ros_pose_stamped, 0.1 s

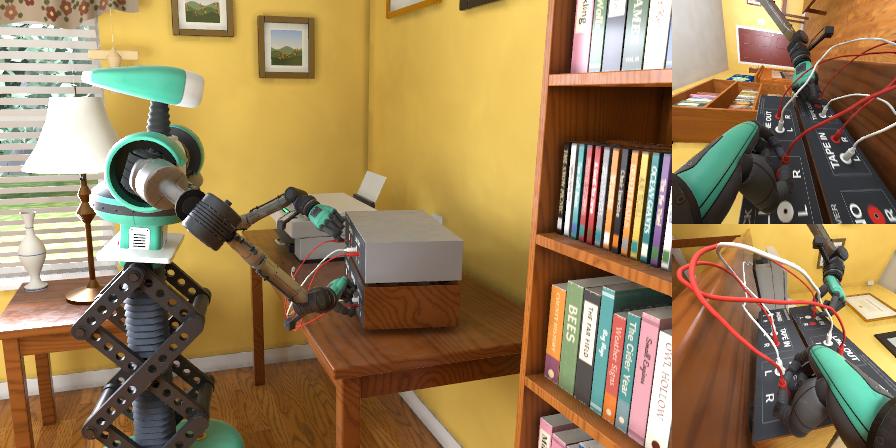R 553 -178 818, 76 31 -57, -3 89 45, 1, tips 18 34 106, 19 56 108, 7 45 63, -10 43 56, -22 41 51. L 547 26 949, 73 -16 -67, 1 97 -22, 1, tips 17 -34 107, 19 -57 108, 7 -45 64, -11 -43 57, -22 -42 51. Base. Camera 315 -1656 1380, 12 97 -22, 99 -12 0
right_pose: {position: {x: 0.5528, y: -0.1784, z: 0.8185}, orientation: {x: 0.084, y: 0.881, z: 0.217, w: 0.411}}
right_gripper: {position: 0.0015}
right_thumb: {thumb_x: 0.0179, thumb_y: 0.0342, thumb_z: 0.1061}
right_index: {index_x: 0.0186, index_y: 0.0565, index_z: 0.1080}
right_middle: {middle_x: 0.0066, middle_y: 0.0449, middle_z: 0.0628}
right_ring: {ring_x: -0.0100, ring_y: 0.0430, ring_z: 0.0562}
right_little: {little_x: -0.0217, little_y: 0.0414, little_z: 0.0513}
left_pose: {position: {x: 0.5473, y: 0.0261, z: 0.9490}, orientation: {x: -0.040, y: 0.913, z: -0.105, w: 0.393}}
left_gripper: {position: 0.0015}
left_thumb: {thumb_x: 0.0172, thumb_y: -0.0342, thumb_z: 0.1068}
left_index: {index_x: 0.0190, index_y: -0.0567, index_z: 0.1075}
left_middle: {middle_x: 0.0067, middle_y: -0.0447, middle_z: 0.0639}
left_ring: {ring_x: -0.0105, ring_y: -0.0426, ring_z: 0.0568}
left_little: {little_x: -0.0216, little_y: -0.0417, little_z: 0.0514}
base: {forward: 0.0000, left: 0.0000, turn_left: 0.000}

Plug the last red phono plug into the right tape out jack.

right_pose: {position: {x: 0.5570, y: -0.1789, z: 0.8192}, orientation: {x: 0.083, y: 0.880, z: 0.217, w: 0.414}}
right_gripper: {position: 0.0002}
right_thumb: {thumb_x: 0.0199, thumb_y: 0.0567, thumb_z: 0.0917}
right_index: {index_x: 0.0236, index_y: 0.0350, index_z: 0.0920}
right_middle: {middle_x: 0.0066, middle_y: 0.0449, middle_z: 0.0633}
right_ring: {ring_x: -0.0100, ring_y: 0.0431, ring_z: 0.0567}
right_little: {little_x: -0.0213, little_y: 0.0413, little_z: 0.0514}
left_pose: {position: {x: 0.5479, y: 0.0265, z: 0.9490}, orientation: {x: -0.040, y: 0.913, z: -0.105, w: 0.392}}
left_gripper: {position: 0.0000}
left_thumb: {thumb_x: 0.0175, thumb_y: -0.0390, thumb_z: 0.1048}
left_index: {index_x: 0.0195, index_y: -0.0520, index_z: 0.1057}
left_ring: {ring_x: -0.0107, ring_y: -0.0427, ring_z: 0.0564}
left_little: {little_x: -0.0215, little_y: -0.0416, little_z: 0.0509}
base: {forward: 0.0002, left: 0.0000, turn_left: 0.000}
